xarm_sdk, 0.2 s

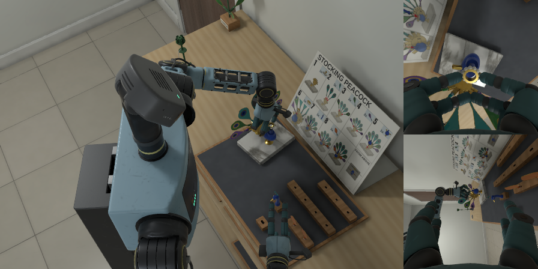R 327 61 216, 11 97 -20, 4 -21 -98, 112, tips 19 -66 131, 19 66 131, -19 66 131, -19 -66 131. L 305 491 127, -4 5 -100, -51 -86 -2, 24, tips 19 20 108, 19 -20 109, -19 -6 108, -19 6 108. Base. Camera 310 -729 1669, -12 61 -78, 99 2 -14
right.set_servo_cartesian([327.0, 61.2, 215.6, -101.8, -3.6, -5.7])
right.set_gripper_position(850)
right.move_thumb(18.6, -65.9, 131.1)
right.move_index(18.6, 65.7, 131.2)
right.move_middle(-18.6, 65.7, 131.2)
right.move_ring(-18.6, -65.7, 131.2)
left.set_servo_cartesian([304.6, 490.8, 126.9, -178.9, 3.2, -30.7])
left.set_gripper_position(179)
left.move_thumb(18.6, 19.9, 108.5)
left.move_index(18.6, -19.8, 108.7)
left.move_middle(-18.6, -6.3, 107.8)
left.move_ring(-18.6, 6.4, 107.8)
base.move(0.0, 0.0, 0.0)

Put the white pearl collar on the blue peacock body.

left.set_servo_cartesian([304.6, 490.4, 124.2, -178.8, 3.0, -30.8])
left.set_gripper_position(68)
left.move_thumb(18.6, 17.4, 107.4)
left.move_index(18.6, -16.3, 107.2)
left.move_middle(-18.6, -3.9, 106.4)
left.move_ring(-18.6, 3.9, 106.4)
